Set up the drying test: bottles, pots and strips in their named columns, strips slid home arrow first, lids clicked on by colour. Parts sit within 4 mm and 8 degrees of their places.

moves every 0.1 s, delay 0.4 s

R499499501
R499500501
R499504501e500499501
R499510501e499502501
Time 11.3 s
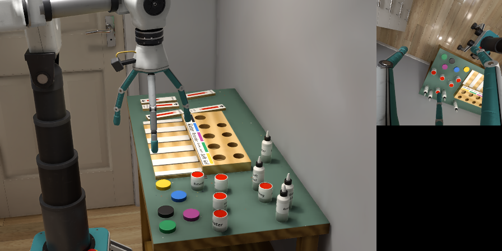C525 R479625519500600500491500600175t500404700i583548700m417548700e388554504

R498518501e499508501
R499523502e499510501
R499527502e500512501
R499525502e500513501
R499522501e500514501
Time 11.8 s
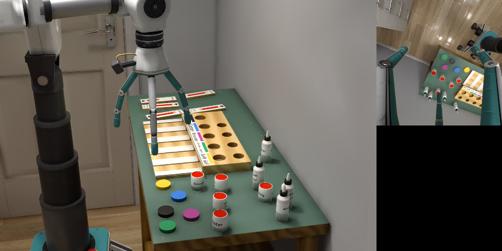C525 R479627519500600500491500600175t500404700i583548700m417548700e388554504

R499520501e499514501
R499519501e500515501
R499520501e500516501
R499520501e500516501
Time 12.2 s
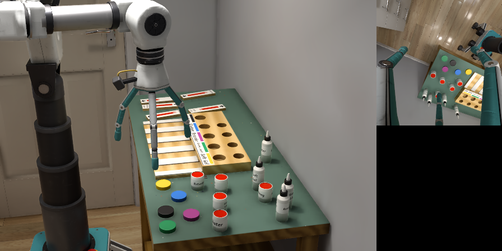C525 R479636519500600500491500600175t500404700i583548700m417548700e388559504

R499520501e500516501
R499518502e500515501
R499519502e500515501
R499520501e501515501
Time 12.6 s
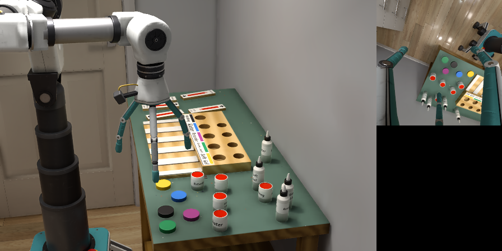C525 R479643519500600500491500600175t500404700i583548700m417548700e388564505

R499519501e501514502
R499520501e501515502
R499521502e501516502
R499521501e501516502
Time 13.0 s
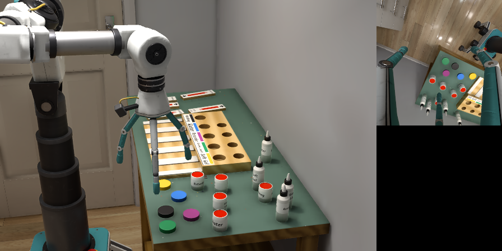C525 R479652519500600500491500600175t500404700i583548700m417548700e388570505

R499521501e501515502
R499521501e501514502
R499519501e501513503
R498518501e501512504
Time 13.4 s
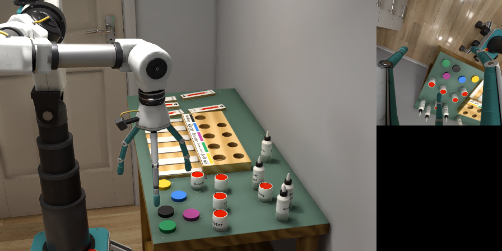C525 R479660519500600500491500600175t500404700i583548700m417548700e388575506

R499515501e500512504
R499510501e500506504
Re501499503
hold
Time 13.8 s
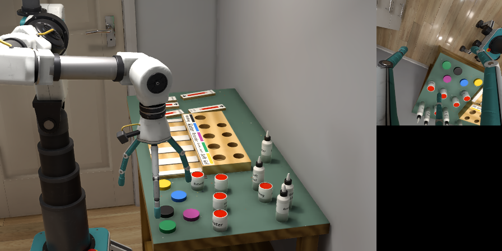C525 R479668519500600500491500600175t500404700i583548700m417548700e389580507

hold
hold
hold
R515499506t500503500i497499500m503499500
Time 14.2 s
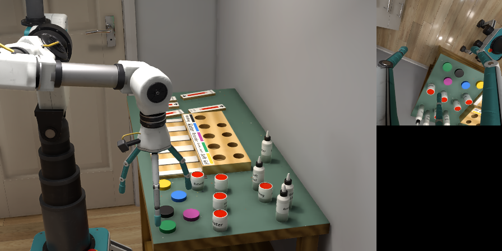C525 R479672519500600500491500600175t500404700i583548700m417548700e389582508

R531498512500501500500t500509500i492496500m508496500
R549498517t500512500i490494500m510494500
R558497520500501500500t500511500i491494500m509494500
R562497521500501500500t500511500i491494500m509494500
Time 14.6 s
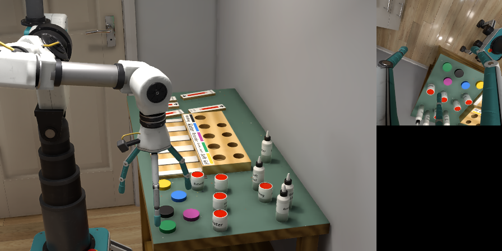C525 R479672519500600500491500600175t500404700i583548700m417548700e389582508

R562497522500502500500t500511500i490495500m509495500
R562497521t500511500i490495500m509495500e572571520
R562496522499502499500t500511500i490495500m510495500
R563495523t500511500i491494500m510495500e570537534
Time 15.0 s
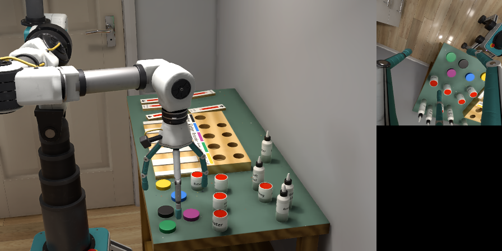C525 R491672523500600500491500600158t500415700i574543700m426543700e404596505

R562496524t500511500i491494500m510494500e566517535
R562496523499501500500t500511500i490494500m510494500e560498535
R562496521t500511500i490494500m510494500e557490537
R562496521499501499500t500511500i490494500m510494500e555484540
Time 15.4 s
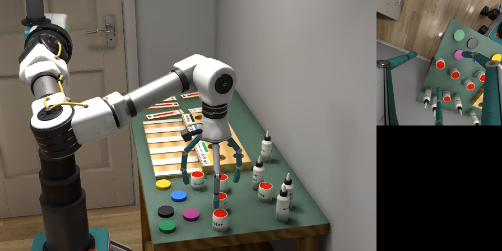C525 R517671530500600501494499600127t500430700i561535700m439535700e430622511

R561498520499501498500t500512500i490494500m510494500e551485543
R551503517t500512500i490494500m510494500
R538509513t500512500i490494500m510494500
R521509508500501499500t500511500i489494500m511494500
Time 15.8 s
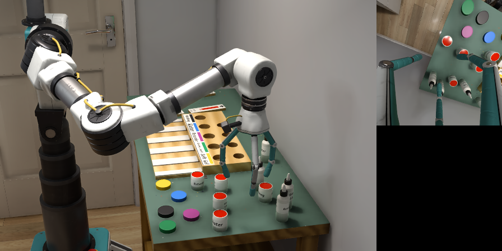C525 R540670538499600501495499600099t500445700i549528700m451528700e454624524

Rt500511498i486492497m514492497
R501500501t500502500i499499500m501499500
R498499500t500505499i494497499m506497499
Rt500498501i503502501m497502501
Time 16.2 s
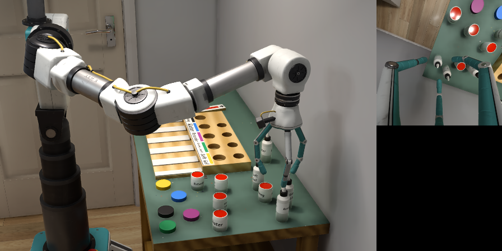C525 R560671544499600500496500600069t500460700i536521700m464521700e470620539

hold
hold
R497498501
R497497502
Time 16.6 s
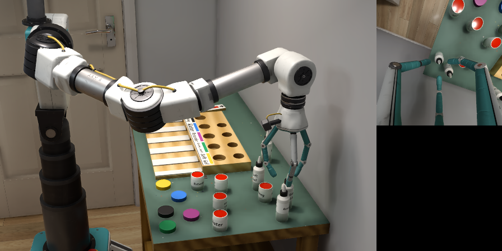C525 R563673545500600500497500600052t500468699i528516699m472516699e472620541

hold
hold
hold
R498513501
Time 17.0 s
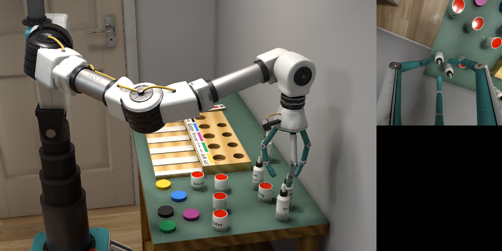C525 R563673545500600500497500600053t500467700i528516699m472517699e472620541

R498529500
R498545500
R498549500
R498544501
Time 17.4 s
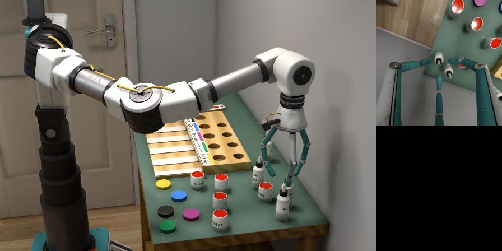C525 R562673545500600500497500600053t500467700i529516699m471517699e472620540

R498533501
R499519501
hold
hold
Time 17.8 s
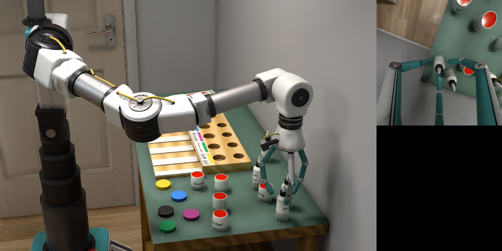C525 R562688544500600500497500600053t500467700i529516699m471517699e470626540

R498498501
hold
Rt500503500i498499500m502499500
Rt500509500i493496500m507496500
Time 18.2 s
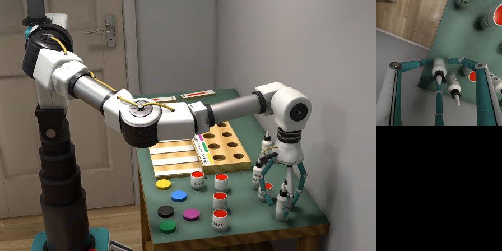C525 R562696544500600500497500600053t500467700i529516699m471517699e470630541

Rt500512500i490494500m510494500
Rt500505500i491495501m509495501
Rt500504500i496498500m503498500
Rm501499500
Rt500509498i493496497m507496497
Rt500513496i485491495m515491495
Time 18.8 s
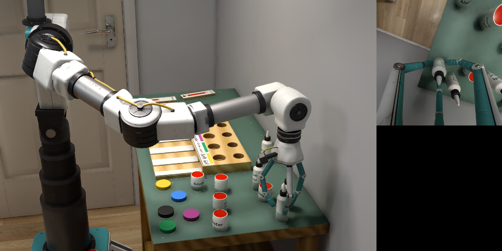C525 R562696544500600500497500600034t500477700i521512699m479512699e469630540

R499496501t500515495i482489493m519489493
R499484501
R497470502t500512496m517490494
R490456507
R481450515t500512496e493484487
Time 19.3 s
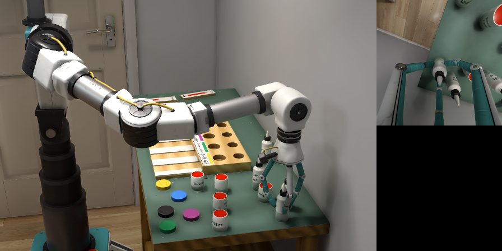C525 R562696544500600500497500600029t500480699i518511699m482511699e469630540

R470456526
R460470535
R454484543
R454492547500500501500e481499482
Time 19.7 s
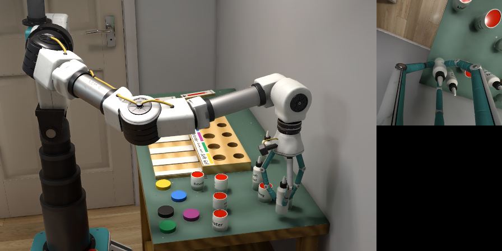C525 R562690545500600500497500600027t500481699i518511699m482511699e469627539

R456497550e486495486
R459501553e490498491
R462503556i482490493m518491493e497503498
R466504557e503506504
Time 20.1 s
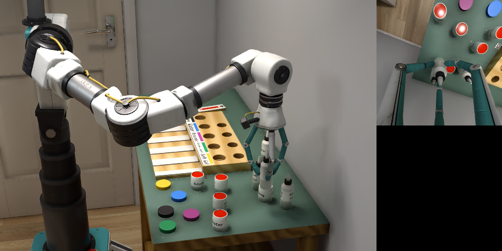C525 R549676556501600500497500600027t500481699i518511699m482511699e462625531

R470504559e508507509
R474504561e513499512
R479504563e519498518
R484503564e523499523
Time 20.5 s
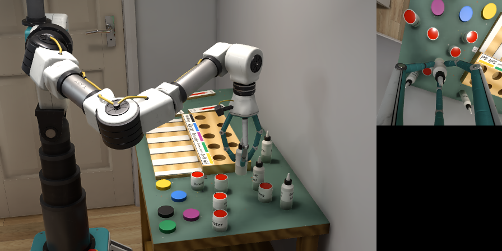C525 R535676575501600499497501600027t500481699i518511699m482511699e459625528

R489504565e527497528
R493503565e529497533
R498503565e530500539
R502503566e529504544
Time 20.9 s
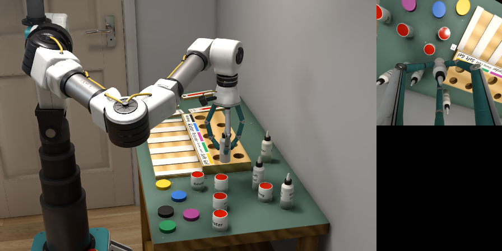C525 R525678596500600499497501600027t500481698i518511699m483511699e463625532

R506503566e529497547
R510503565i481491493e527491548
R513504563e525492551
R515506561e521497552
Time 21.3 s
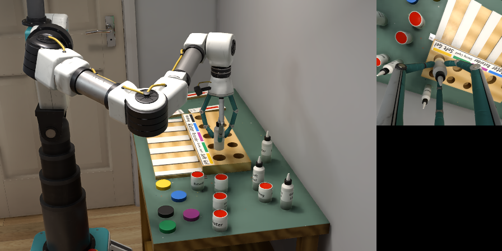C525 R523679620500600499497500600027t500481698i518511699m483511699e474624545

R514510551
R512513538
R506510521
hold
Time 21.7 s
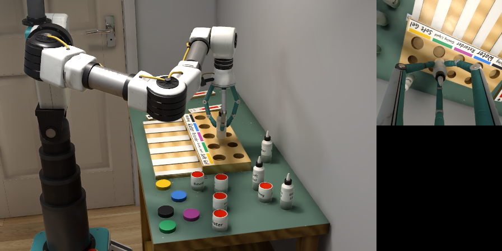C525 R526681640499600499497500600027t500481698i518511699m483511699e485622563

hold
R499499500
R499499500500500499500
Rm518492493
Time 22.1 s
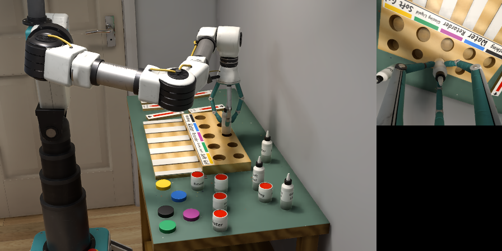C525 R531686658499600500497500600027t500481698i518511699m482511699e490624578

hold
hold
R499500500501500501500
R500501499502500501500
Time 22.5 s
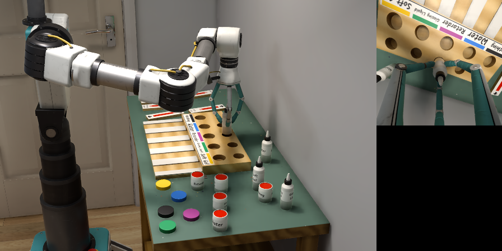C525 R532686658500600500497500600027t500481698i518511699m482511699e490624577

R500503499
R499504500
R498505501
R498505502
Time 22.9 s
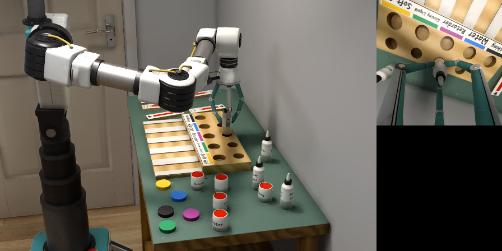C525 R532686658500600500497500600027t500481698i518511699m483511698e490624577

R499506501
R499506501
R499506501
R499505501
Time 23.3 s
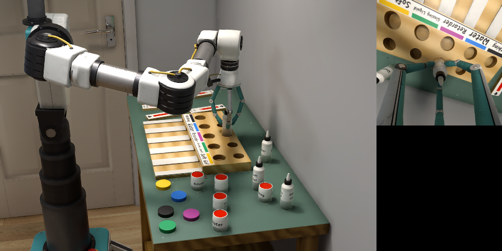C525 R532688658499600502497498600027t500481698i518511699m483511698e489625576

R499505501
R499505500
R499505500
R499505501
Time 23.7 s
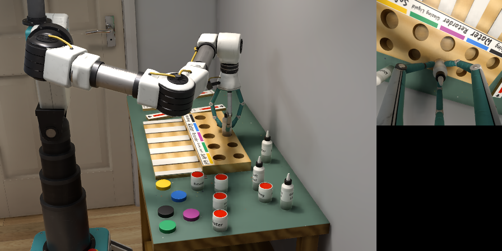C525 R532691658499600502497498600027t500481698i518511699m483511698e489627576

R499503501
hold
hold
hold
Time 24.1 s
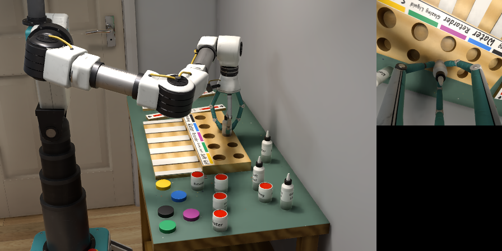C525 R532693658499600502497498600027t500481698i518511699m483511698e489628576

Ri480492493m519492494
hold
R499499501
hold
hold
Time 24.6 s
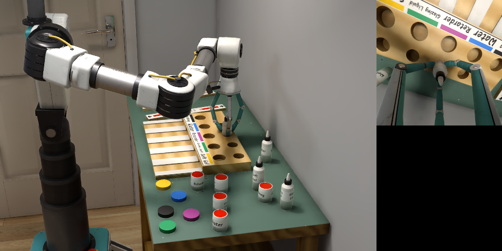C525 R532694658499600502497498600027t500481698i518511699m483511698e488628576

Rt500508498i487493496m514494496
Rt500502499i496498499m504498499
Rt500499500i501500500m499500500
R499498501t500499500i501501500m499501500
Rt500498500i501501500m499501500
R499496501t500498500i501501500m498501500
R499487500t500493500i505503500m494503500
